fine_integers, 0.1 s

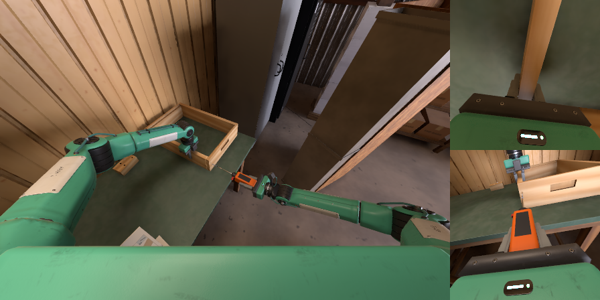R 517 -100 868, 49 83 -27, 86 -51 0, 42. L 691 197 862, 1 0 -100, 86 -50 1, 22. Base. Head 0 50. Camera 133 -1 1579, 64 0 -77, 0 -100 0
51708,-9976,86850,-18434,-10458,-13932,4178,69099,19746,86157,27185,15633,104,2185,0,0,0,-15,8730

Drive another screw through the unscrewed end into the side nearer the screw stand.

52156,-9100,86996,-18330,-10493,-13941,3191,69048,19785,86152,27326,15714,-73,0,0,-2,0,-20,8729
